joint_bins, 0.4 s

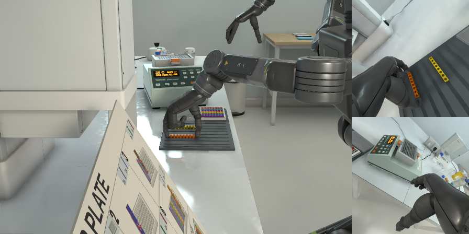R joints 41 131 -8 130 117 -56 31, 344 -343 1060, 0 0 -100, 100 0 0, 96, tips 15 -12 123, 21 106 124, 4 106 125, -13 107 122, -28 104 102. L joints 107 49 -98 105 62 -67 63, 574 204 874, 0 0 -100, -100 1 0, 48, tips 15 -4 124, 15 -88 125, 6 -44 75, -10 -40 67, -21 -39 60. Torso joints 187. Base. Camera 538 1297 1280, 5 -95 -31, -100 -4 -1

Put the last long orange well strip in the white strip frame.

128 128 128 128 128 128 128 255 128 128 128 128 128 128 128 128 128 128 128 128 128 128 128 129 128 129 128 130 127 127 83 128 125 128 128 132 128 128 128 126 128 128 126 128 128 127 128 128 128 128
